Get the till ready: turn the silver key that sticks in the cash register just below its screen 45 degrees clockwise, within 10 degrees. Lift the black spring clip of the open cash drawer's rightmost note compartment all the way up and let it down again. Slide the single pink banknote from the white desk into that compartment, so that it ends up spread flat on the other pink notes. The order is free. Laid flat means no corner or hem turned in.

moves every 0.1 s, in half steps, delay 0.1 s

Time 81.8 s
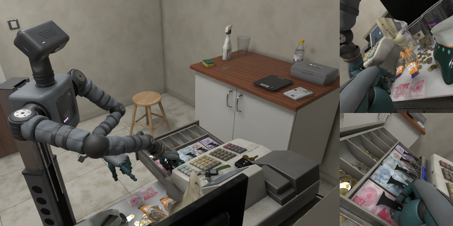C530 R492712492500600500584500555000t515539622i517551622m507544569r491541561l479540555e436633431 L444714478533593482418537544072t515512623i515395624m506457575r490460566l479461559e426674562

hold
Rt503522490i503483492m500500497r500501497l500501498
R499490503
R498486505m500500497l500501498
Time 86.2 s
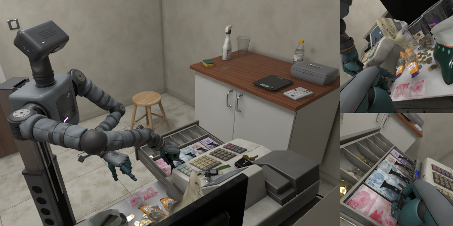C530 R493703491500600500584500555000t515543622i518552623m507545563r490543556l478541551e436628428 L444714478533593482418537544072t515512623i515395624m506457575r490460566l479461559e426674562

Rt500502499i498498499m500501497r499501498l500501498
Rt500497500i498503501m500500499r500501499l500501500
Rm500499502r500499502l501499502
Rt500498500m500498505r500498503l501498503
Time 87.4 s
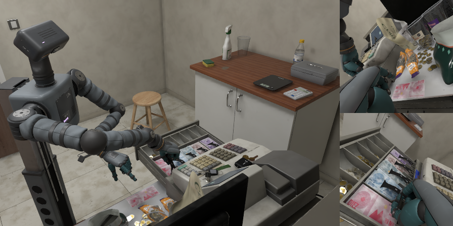C530 R493703491500600500584500555000t515542622i518554624m507544564r490543557l478541551e436628428 L444714478533593482418537544072t515512623i515395624m506457575r490460566l479461559e426674562

Rt501505498i501495498m500499504r500499503l501499503
Rt502516494i503485493m500500503l501499502
Rt503521491i504480490m500501500r499500500l501500500
Rt502515494i502487493m500500497r500501497l500501498
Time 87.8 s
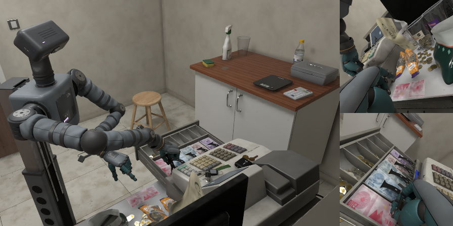C530 R493703491500600500584500555000t515542622i517554624m507544566r490542558l479541553e436628428 L444714478533593482418537544072t515512623i515395624m506457575r490460566l479461559e426674562

Rt501505498i500496498m500500497
Rt501497501i500505502m500500497l500500498
Rt500495501i497506502m500501499l500500499
Rm500500502r500499501l500499501
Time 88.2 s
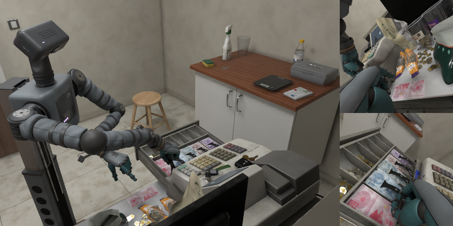C530 R493703491500600500584500555000t515543622i518554624m507544563r490543556l478542551e436628428 L444714478533593482418537544072t515512623i515395624m506457575r490460566l479461559e426674562

Rt500502499i500498499m500499504r500499503l501499503
Rt502514495i503487494l501499503
Rt503523490i504478489m500500501r500500501l501500501
Rm500501498r499501498l500501499
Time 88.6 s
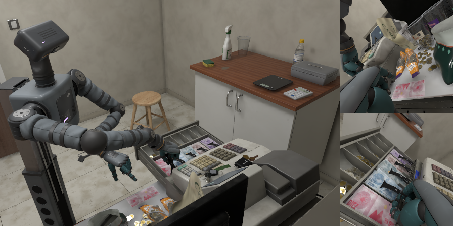C530 R493703491500600500584500555000t515543621i518554624m507544566r490542559l479540553e436628428 L444714478533593482418537544072t515512623i515395624m506457575r490460566l479461559e426674562

Rt502514493i502487493m500501499r500500499l500501499 L499506496
Rt501497499i501504500m500500502r500500502l500500502 L501514491
Rt500477502i498524504m500499507r500498506l501497504 L503526486
Rt499469503i496530504m500500506r500499504l500499504 L504538482500498500500
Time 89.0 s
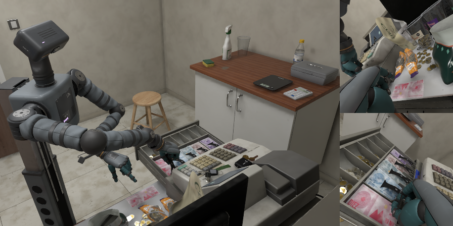C530 R493703491500600500584500555000t515544621i519554623m507545565r490542558l478541553e436628428 L444715477533593482418537544072t515512623i515395624m506457575r490460566l479461559e426674561

Ri497524503m499500506 L504544477
Rt500487501i499509500r500500502l500500502 L506546475500498500500
Ri500500499m500499503l501499503 L506546475e497510469
Rt501500500r500500502 L504544477500498500500e497508469
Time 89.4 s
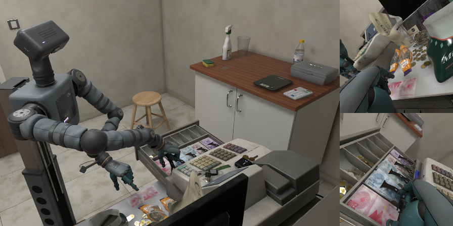C530 R493703491500600500584500555033t514515624i515582627m506544573r490541563l478540557e436628428 L446725472533593483418537543072t515512623i515395624m506457575r490460566l479461559e424678556

Ri500498499r500500502 L504538482e495508476
Rt500501501 L500530489e494508483
Ri500499500r500499501 L500522494e497504491
Ri500499500 L499514498
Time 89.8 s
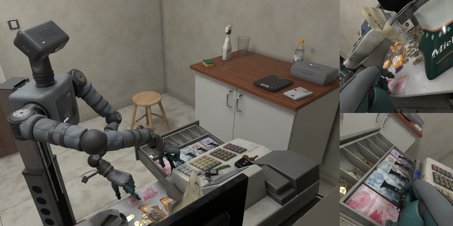C530 R493703491500600500584500555032t515515624i515579626m506543575r490541565l479539559e436628428 L447733468533593483417537542072t515512623i515395624m506457575r490460566l479461559e423680551

Rt500501500 L498510501
Ri500499500 L498506501
hold
Ri500499500 L498502501
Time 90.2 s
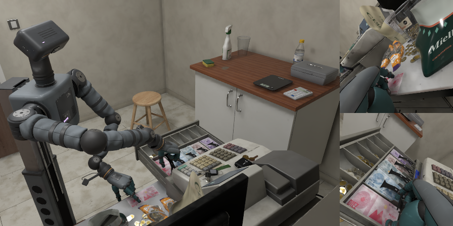C530 R493703491500600500584500555030t515516624i515579626m506543575r490540566l479539560e436628428 L447736468533593483417537542072t515512623i515394623m506457575r490460566l479461559e422680550

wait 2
L498502501500500500500
Li501502501
hold
R497498503 Li501503501
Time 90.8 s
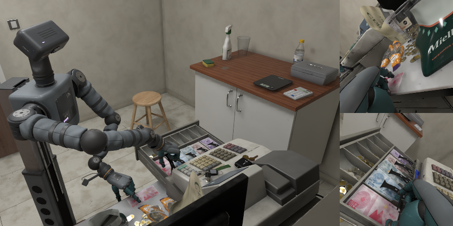C530 R493703491500600500584500555030t515516624i515578626m506543575r490540566l479539560e436628428 L447736468534593483417538542073t515512623i515393623m506457575r490460566l479461559e422680550

Li500504501
hold
Li500504501
Rm499501500
Li500504501
Li500505501
Li500506502
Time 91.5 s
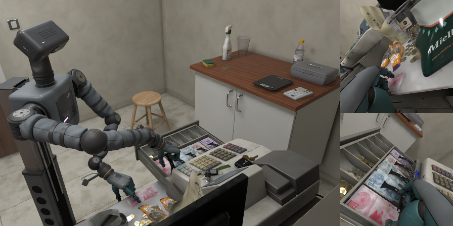C530 R493703491500600500584500555030t515516624i515578626m506544574r490540566l479539560e436628428 L447736467534593483417538542072t515512623i515393623m506457575r490460566l479461559e422680550

Li500507502
Li500509503
Rm501500500 Li501510503
L499502503i501512503
Li501512503
Rm500499500 Li501512503
hold
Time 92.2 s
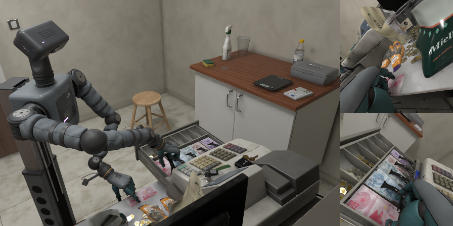C530 R493703491500600500584500555030t515516624i515578626m507544574r490540566l479539560e436628428 L447735467534592482418539542070t515512623i515399625m506457575r490460566l479461559e422680550

R498494501 L496506506501504502500
R497486499 L493506511501510504500
R497474499 L493506515503518503500
R498466501 L494506519503524503500
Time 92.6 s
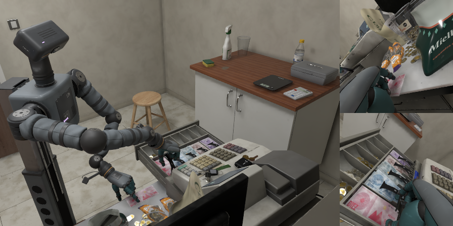C530 R493701491500600500584500555030t515516624i515578626m506543574r490540566l479539560e436627428 L447735468533592480420539546069t515512623i516400625m506457575r490460566l479461559e422680552

R498460501 L493508522501528504500i500509502
R496460501 L493508522501528504500e525472538
R497460499 L493508522503528501500e523470534
R497462499 L496506518503530501500
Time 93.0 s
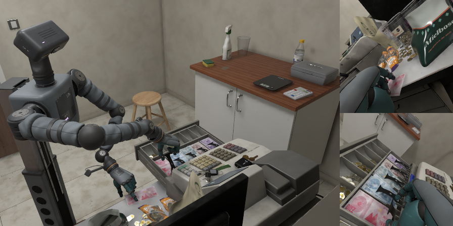C530 R493693491500600500584500555030t515516624i515578626m506543574r490540566l479539560e435622427 L446735472529592474431539561069t515512623i515399625m506457575r490460566l479461559e426675560

R497460499 L496506518501530504500
R499462498 L496506518501528504500
R501460496 L496506518503528503500
R500462494 L496506518503530503500
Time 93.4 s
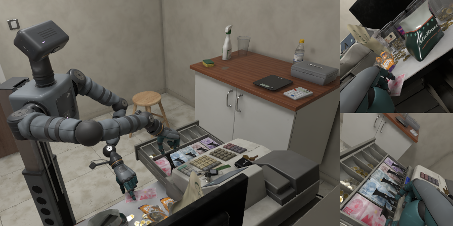C530 R494684491500600500584500555030t515516624i515578626m506543574r490540566l479539560e435617426 L446735475523592469445539574069t515512623i515399625m506457575r490460566l479461559e430669567

R501466496 L497506516503526501500
R501472496 L498508513503522501500
R501478496 L497508510503516503500
R499484496 L496506508503512503500
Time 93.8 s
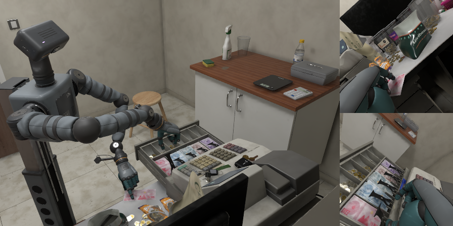C530 R494677490500600500584500555030t515516624i515578626m506543574r490540566l479539560e434614424 L446735478517592465460539583069t515512623i515399625m506457575r490460566l479461559e431665571

R499490498 L496508506503508501500
hold
hold
hold
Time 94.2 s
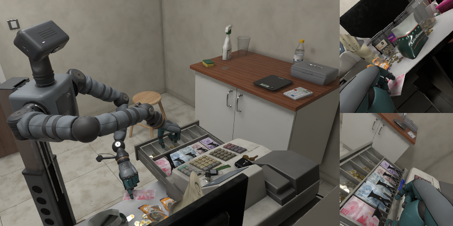C530 R495676490500600500584500555030t515516624i515578626m506543574r490540566l479539560e434613424 L446735479516592464463539584069t515512623i515399625m506457575r490460566l479461559e431664572

hold
hold
R496500499
hold
hold
hold
hold
hold
Li502509502
hold
hold
hold
hold
hold
Li501509502
hold
hold
hold
hold
hold
hold
Li500509502
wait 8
Li501510502
hold
hold
hold
Li502509502
hold
hold
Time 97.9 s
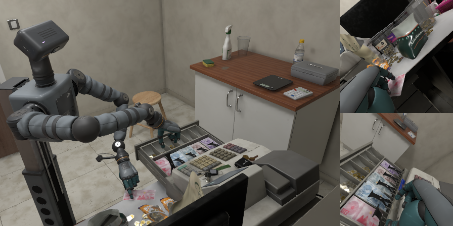C530 R494676490500600500584500555030t515516624i515578626m506543574r490540566l479539560e434613424 L446735479516592464463539584069t515512623i516400625m506457575r490460566l479461559e431664572

Li501509502
hold
L496506501
L497504499
L499500496
L499498496e517488489
L499492496
